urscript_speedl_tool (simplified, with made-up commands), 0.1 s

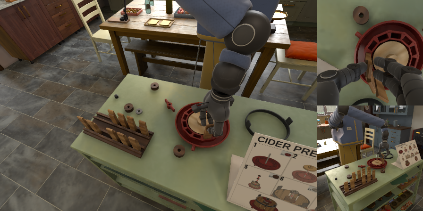R 154 525 322, -1 100 5, -16 -5 99, 12, tips 0 -18 177, 15 17 178, -15 17 178. Camera 652, -7 77 64, 100 9 0

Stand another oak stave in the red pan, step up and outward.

speedl(in_tool([0.045, 0.014, -0.102, 0.00, -0.01, 0.04]), a=5)
rq_move(197)
set_thumb([0.000, -0.040, 0.000])
set_index([0.000, 0.041, 0.000])
set_middle([0.000, 0.041, 0.000])
